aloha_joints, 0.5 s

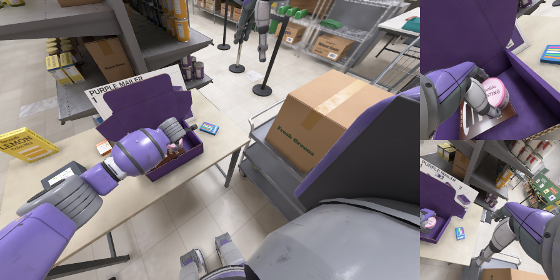R joints 3 125 21 118 99 -53 45, 428 -283 1258, 0 0 -100, 100 0 0, 96, tips 15 -12 123, 21 106 124, 4 106 125, -13 107 122. L joints 61 10 -77 77 14 -78 81, 512 -21 865, 0 0 -100, -98 -21 0, 67, tips 15 -5 124, 21 -87 125, 4 -85 125, -12 -80 121. Torso joints 523. Base. Camera 91 -29 1410, 54 -23 -81, -39 -92 0
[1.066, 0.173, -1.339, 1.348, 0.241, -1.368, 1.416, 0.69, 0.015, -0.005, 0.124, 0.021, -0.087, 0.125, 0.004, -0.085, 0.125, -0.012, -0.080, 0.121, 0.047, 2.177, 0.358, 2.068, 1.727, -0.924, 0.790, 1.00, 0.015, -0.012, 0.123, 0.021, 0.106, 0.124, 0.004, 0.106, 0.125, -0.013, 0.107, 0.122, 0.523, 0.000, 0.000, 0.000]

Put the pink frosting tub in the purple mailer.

[1.064, 0.172, -1.339, 1.346, 0.237, -1.365, 1.417, 0.82, 0.015, 0.002, 0.124, 0.021, -0.094, 0.125, 0.004, -0.094, 0.125, -0.012, -0.089, 0.121, 0.046, 2.177, 0.358, 2.068, 1.727, -0.924, 0.790, 1.00, 0.015, -0.012, 0.123, 0.021, 0.106, 0.124, 0.004, 0.106, 0.125, -0.013, 0.107, 0.122, 0.523, 0.000, 0.000, 0.000]
